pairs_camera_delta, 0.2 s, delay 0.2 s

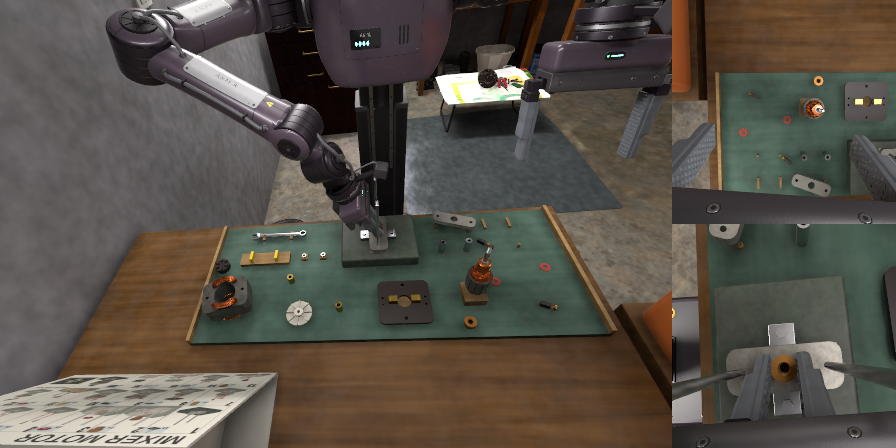R 92 7 723, 55 57 61, -3 74 -67, 20. L 302 -96 410, 9 85 51, -98 -1 17, 110. Base. Camera 623, -13 -66 -74

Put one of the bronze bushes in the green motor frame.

R: position x=+0 y=+3 z=+3 grip=+15 | L: position x=+0 y=+0 z=+0 | base forward=+0 left=+0 turn_left=+0.0
